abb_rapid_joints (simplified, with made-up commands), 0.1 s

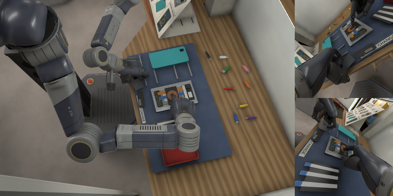R joints 69 48 -74 72 89 -89 -90, 434 -288 29, 0 11 -99, 8 99 11, 0, tips 33 78 95, 29 110 122, 5 40 64, -10 38 58, -22 37 54. L joints -25 43 -85 87 9 -108 113, 278 -132 10, 0 0 -100, -98 -17 0, 20, tips 16 -23 106, 17 -72 108, 6 -45 63, -10 -43 56, -22 -42 51. Torso joints 648. Base. Camera 342 -577 920, -2 37 -93, 100 -5 -4
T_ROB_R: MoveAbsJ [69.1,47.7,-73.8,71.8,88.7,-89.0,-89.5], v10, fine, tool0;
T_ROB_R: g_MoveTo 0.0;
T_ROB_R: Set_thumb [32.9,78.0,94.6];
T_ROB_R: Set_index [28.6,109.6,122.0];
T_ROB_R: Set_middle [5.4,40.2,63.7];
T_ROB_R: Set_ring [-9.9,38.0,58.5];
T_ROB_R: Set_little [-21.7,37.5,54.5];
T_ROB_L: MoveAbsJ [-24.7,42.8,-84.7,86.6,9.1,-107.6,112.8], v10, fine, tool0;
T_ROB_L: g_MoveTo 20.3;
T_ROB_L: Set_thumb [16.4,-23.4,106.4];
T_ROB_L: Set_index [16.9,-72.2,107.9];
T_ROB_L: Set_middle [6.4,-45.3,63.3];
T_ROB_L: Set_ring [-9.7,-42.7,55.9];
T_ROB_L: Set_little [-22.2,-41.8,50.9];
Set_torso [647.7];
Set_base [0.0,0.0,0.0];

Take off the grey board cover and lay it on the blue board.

T_ROB_R: MoveAbsJ [69.0,47.6,-75.2,72.3,85.7,-87.4,-88.9], v60, fine, tool0;
T_ROB_R: Set_thumb [32.9,78.0,95.3];
T_ROB_R: Set_index [26.4,88.6,126.0];
T_ROB_R: Set_middle [5.3,40.2,64.2];
T_ROB_R: Set_ring [-10.0,38.0,58.3];
T_ROB_R: Set_little [-21.3,36.8,55.1];
T_ROB_L: MoveAbsJ [-24.8,42.6,-84.7,85.7,9.0,-106.7,112.7], v50, fine, tool0;
T_ROB_L: g_MoveTo 5.1;
T_ROB_L: Set_thumb [16.1,-26.9,105.1];
T_ROB_L: Set_index [17.6,-67.5,106.5];
T_ROB_L: Set_middle [6.4,-45.3,63.2];
T_ROB_L: Set_ring [-9.8,-42.9,55.8];
T_ROB_L: Set_little [-21.9,-41.8,50.7];
Set_torso [646.9];
Set_base [0.1,0.0,0.0];
